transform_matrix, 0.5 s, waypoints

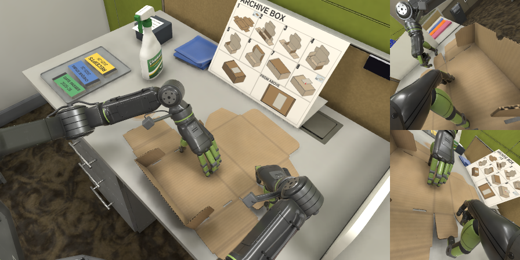R 665 -156 28, 2 5 -100, 42 90 6, 36, tips 14 12 111, 15 81 112, 6 44 74, -10 40 66, -21 39 60. L 579 42 15, 1 -2 -100, -18 98 -2, 96, tips 15 12 123, 21 -105 125, 5 -104 124, -12 -107 121, -28 -104 102. Base. Camera 273 -398 781, 37 54 -76, 83 -56 1
right matrix: -0.906 0.422 0.023 0.665 0.423 0.905 0.051 -0.156 0.000 0.056 -0.998 0.028; gripper: 0.036; thumb: 0.014 0.012 0.111; index: 0.015 0.081 0.112; middle: 0.006 0.044 0.074; ring: -0.010 0.040 0.066; little: -0.021 0.039 0.060
left matrix: -0.984 -0.178 0.013 0.579 -0.178 0.984 -0.016 0.042 -0.010 -0.018 -1.000 0.015; gripper: 0.096; thumb: 0.015 0.012 0.123; index: 0.021 -0.105 0.125; middle: 0.005 -0.104 0.124; ring: -0.012 -0.107 0.121; little: -0.028 -0.104 0.102
base: 0.000 0.000 0.000

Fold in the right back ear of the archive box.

right matrix: -0.906 0.422 0.020 0.664 0.422 0.905 0.057 -0.129 0.006 0.060 -0.998 0.049; gripper: 0.020; thumb: 0.020 0.017 0.109; middle: 0.006 0.043 0.074
left matrix: -0.984 -0.178 -0.008 0.576 -0.179 0.984 0.021 0.044 0.004 0.022 -1.000 0.002; thumb: 0.015 0.011 0.124; index: 0.021 -0.106 0.124; middle: 0.004 -0.106 0.125; little: -0.028 -0.105 0.102
